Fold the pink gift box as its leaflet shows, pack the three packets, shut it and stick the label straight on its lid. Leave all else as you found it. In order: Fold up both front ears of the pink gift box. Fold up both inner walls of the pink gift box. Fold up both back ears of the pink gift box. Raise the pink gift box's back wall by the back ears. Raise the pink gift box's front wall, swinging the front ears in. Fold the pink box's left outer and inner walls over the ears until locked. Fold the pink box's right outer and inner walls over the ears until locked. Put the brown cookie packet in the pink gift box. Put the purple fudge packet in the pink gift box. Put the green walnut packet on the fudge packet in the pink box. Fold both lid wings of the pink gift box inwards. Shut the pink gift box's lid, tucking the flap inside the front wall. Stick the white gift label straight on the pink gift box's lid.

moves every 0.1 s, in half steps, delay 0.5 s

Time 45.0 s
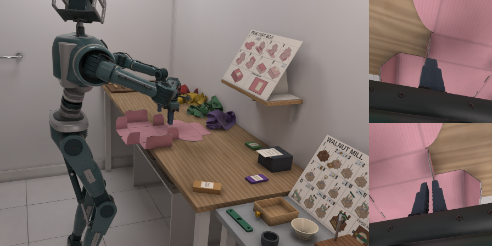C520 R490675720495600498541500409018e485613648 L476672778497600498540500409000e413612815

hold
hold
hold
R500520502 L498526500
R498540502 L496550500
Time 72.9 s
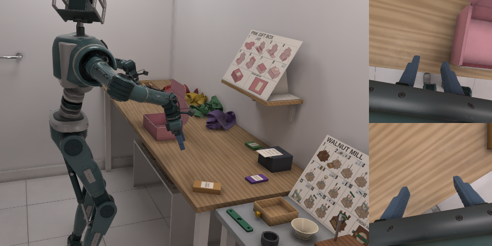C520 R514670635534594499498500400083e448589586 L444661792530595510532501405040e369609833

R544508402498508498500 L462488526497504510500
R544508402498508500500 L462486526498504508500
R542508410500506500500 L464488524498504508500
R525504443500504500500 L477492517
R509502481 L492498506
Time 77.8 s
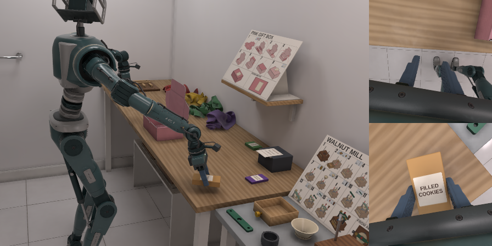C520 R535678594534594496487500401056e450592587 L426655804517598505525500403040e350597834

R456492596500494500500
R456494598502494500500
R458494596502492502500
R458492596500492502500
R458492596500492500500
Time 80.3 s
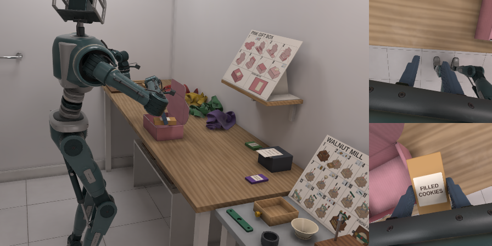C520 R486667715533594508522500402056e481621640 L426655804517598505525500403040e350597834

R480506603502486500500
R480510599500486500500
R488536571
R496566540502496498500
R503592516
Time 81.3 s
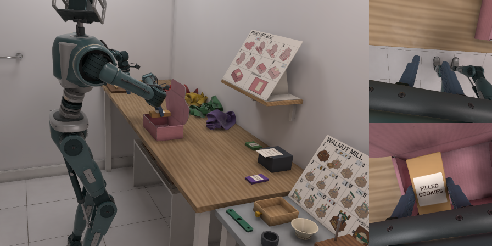C520 R478679762531594514540500409056e473627681 L426655804517598505525500403040e350597834

R500510500
hold
hold
hold
hold
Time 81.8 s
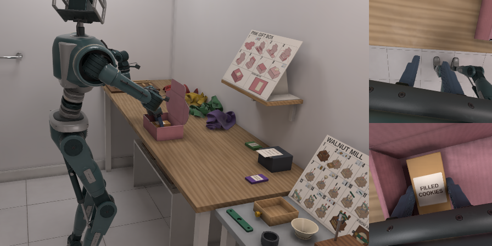C520 R479693762532594514541500409056e471630681 L426655804517598505525500403040e350597834

R500466498 L498500504
R498432498 L498500508
R498410498 L497500510
R496408492 L497500510
R498422472498498502500e527466482 L496500508
R501444448496496504503 L496500508
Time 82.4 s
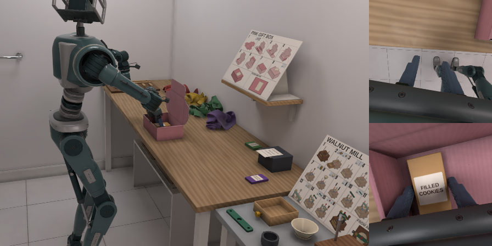C520 R479691762531594514541500409066e471630681 L426655804517598505525500403040e350597834

R509464424498496504500 L498500508
R512478409498496504500 L498500508
R510484400496494506500 L498498508
R510484402496494506500 L497500510
R510486402496494506500e510484404 L497500510
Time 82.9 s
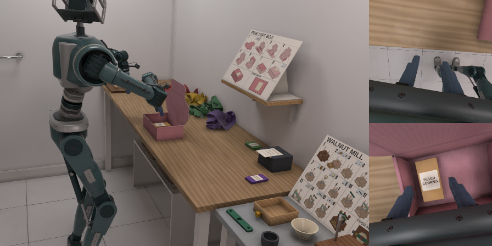C520 R478669754530594514542500409069e478622676 L425655807517598504525500403040e347595834

R512486403498494504500e504478400 L495500510
R512486403498494504503e498476400 L495500510
R510486400496496506500 L498500508
R510484402496496506500 L498500508
R510484402496494506500 L497498510
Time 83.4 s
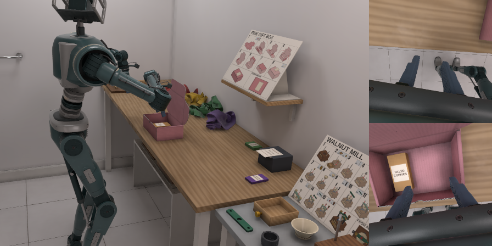C520 R481665731525596513546500411069e482620651 L424655809517598504525500403040e346594834

R510484402496494504500 L495500510
R512484403498494504503 L496500508
R512484403498494506500 L496500508
R510486400496494506500 L498500508
R510484402496494506500 L497500510
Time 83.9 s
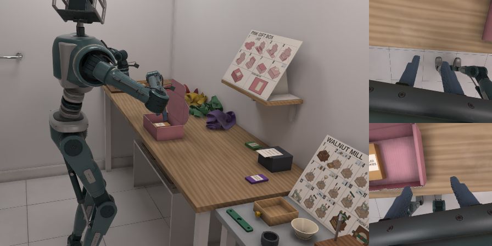C520 R484660702520597512551500414072e479613625 L423655811517598504525500403040e344593833

R512484409496496504500 L497500510
R508490442498498502500
hold
hold
hold
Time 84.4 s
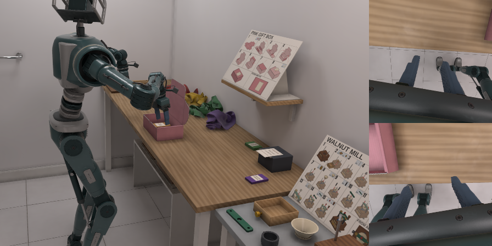C520 R486656679515598510556500417075e465601600 L422655813517598504525500403040e342592833

hold
B501497502
R500500500 B502492506
B503487511
B504482515
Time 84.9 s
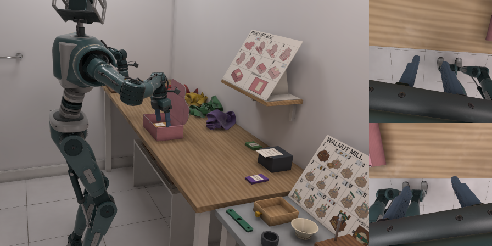C520 R487655672514598510556500417075e460597594 L422655814517598504525500403040e342592833

L500500500 B506477519
B507472523
B508469526
B509467528
B509465529
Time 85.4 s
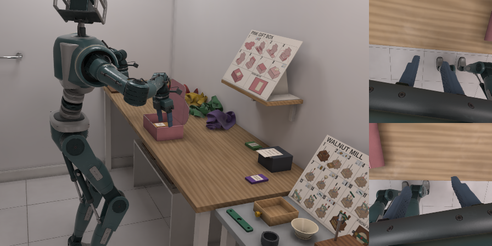C520 R491655671514598510559500419075e466597593 L422655811517598505528500404040e341592828

B509463530
B510462531
B510463530
B509465529
R500500500 B509467528
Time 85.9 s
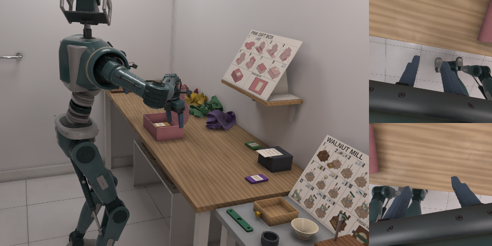C520 R504655669513598511566500425075e487597589 L422655802517598506537500407040e340592811

B508470526
B507473522
B506478518
B505482515
B503487511
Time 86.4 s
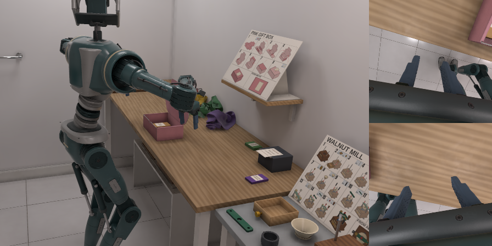C520 R521655668512598513575500433075e512597586 L424655790516598508548500412040e341592791

B501493506
hold
hold
hold
hold
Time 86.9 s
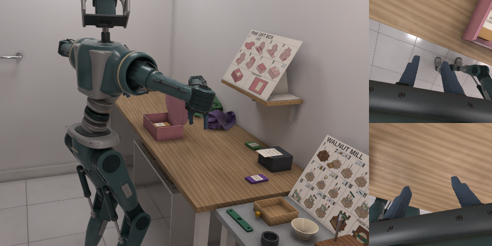C520 R529655668511598513578500438075e526597586 L426655785515598509552500415040e343592780

hold
R530510476500506500500
R561518452500512500500
R576522438502516500500
R576522440502516498500
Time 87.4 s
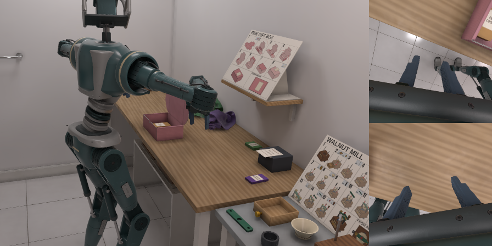C520 R529655668511598513578500438075e527597587 L426655785515598509553500415040e343592779

R576522442500516498500
R574522442500514498500
R576522440500514498500
R576524438500516498500
R574524440502516500500
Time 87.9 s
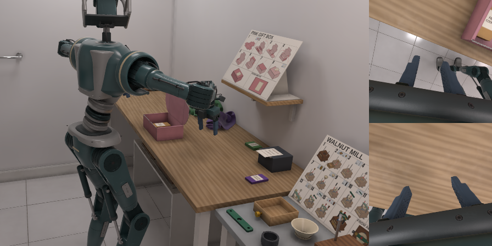C520 R543659657513598513572500430075e521591578 L426655785515598509553500415040e343592779

R574522442502516500500
R574522440500516498500
R574522442500514498500
R574522442500514498500
R576522440500516498500
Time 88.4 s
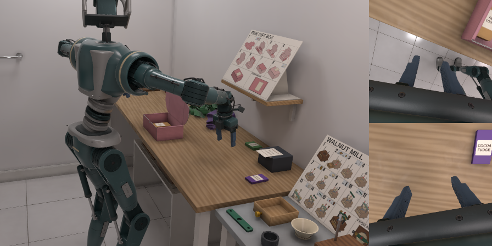C520 R563665641515598512561500421075e518588574 L426655785515598509553500415040e343592779

R576522442500516498500
R570522444500514498500
R542514464500508498500
R517504487500504500500
hold
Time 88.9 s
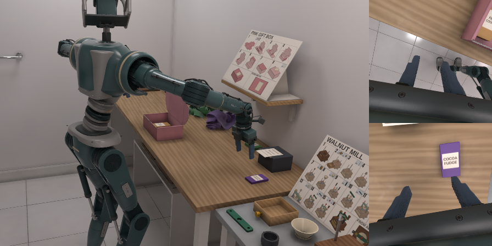C520 R585672624518598510549500413075e519590576 L426655785515598509553500415040e343592779

hold
R502536506
R503572512
R503586516
R505574512e516530529
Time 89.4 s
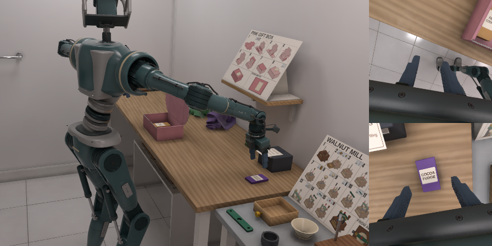C520 R592674618518598509544501410075e521593579 L425655785515598509553500415040e343592779

R504560506
R504542504500500498497
R500526500
hold
R500500500500500500497
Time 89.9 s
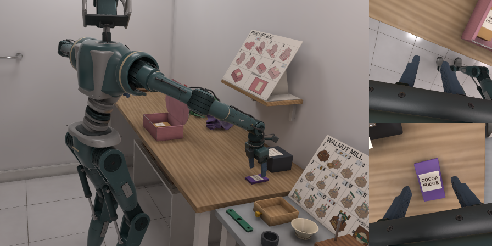C520 R593690620518598509544500410075e525601584 L426655785515598509553500415040e343592779

hold
R500500502500500500497
hold
R500500500500500500497
hold
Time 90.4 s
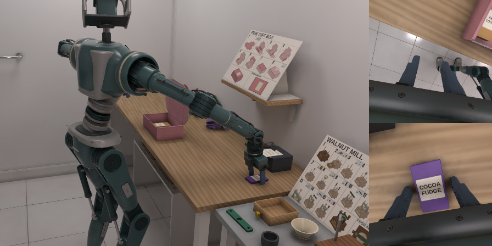C520 R593695620519598509544500410069e526603587 L425655785515598509553500415040e343592779

R500500500500500500497
hold
R500500500500500500497
hold
R500500500500500500497
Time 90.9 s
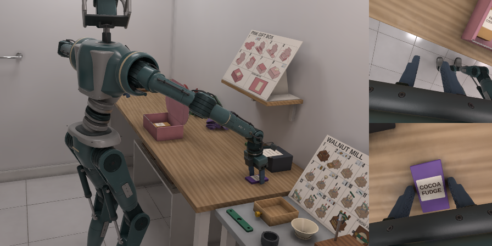C520 R593695621519598509544500410060e526603587 L426655785515598509553500415040e343592779

hold
R500500500500500500497
hold
R500500500500500500497
hold
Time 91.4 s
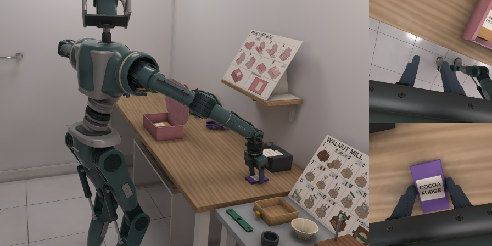C520 R593695621519598509544500410054e526603587 L426655785515598509553500415040e343592779

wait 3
R498470498
R496440498
R494412496
R486408499
R471424514
R450452535
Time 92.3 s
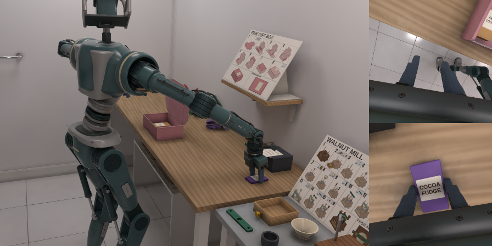C520 R593695621519598509544500410051e526602586 L426655785515598509553500415040e343592779

R435476554
R426488564
R420494565
R420494567
R422492567
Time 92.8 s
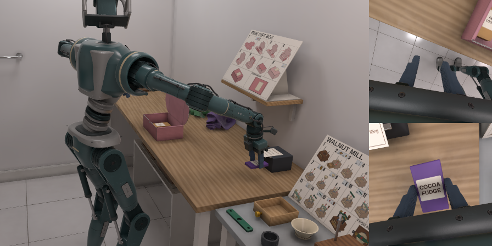C520 R588675622519598509544500410051e521592578 L426655785515598509553500415040e343592779

R422492567
R422492567
R422492567
R420492567
R420494567
